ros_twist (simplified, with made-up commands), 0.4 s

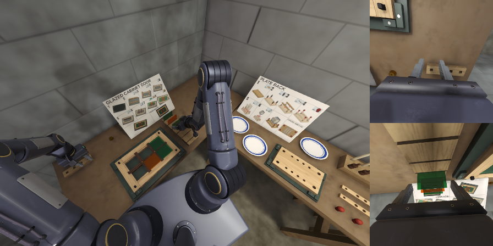R 506 -232 64, 68 21 -71, -30 95 0, 98. L 502 358 74, 0 0 -100, -30 95 0, 39. Base. Camera 37 -34 767, 52 -27 -81, -46 -89 0

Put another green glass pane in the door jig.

right_twist: {linear: {x: 0.025, y: 0.008, z: -0.027}, angular: {x: 0.00, y: 0.00, z: 0.00}}
right_gripper: {position: 0.098}
left_twist: {linear: {x: 0.001, y: 0.000, z: -0.001}, angular: {x: 0.00, y: 0.00, z: 0.00}}
left_gripper: {position: 0.040}
cmd_vel: {linear: {x: 0.000, y: 0.000}, angular: {z: 0.000}}
